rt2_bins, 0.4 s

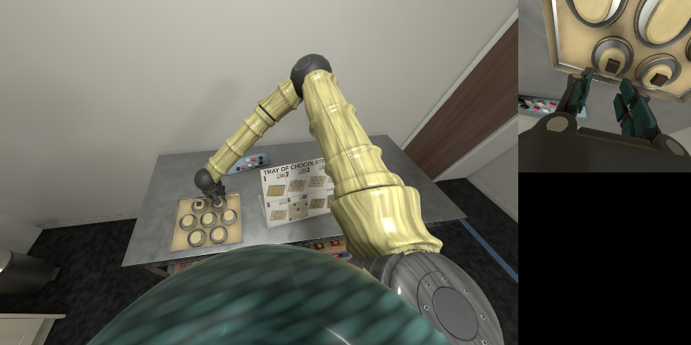R 641 9 895, 34 -7 -94, 21 98 0, 46. Base. Head -20 50. Camera 123 -26 1626, 60 -22 -77, -34 -94 0

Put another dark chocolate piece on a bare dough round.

0 170 64 154 126 120 116 150 128 128 128 128 128
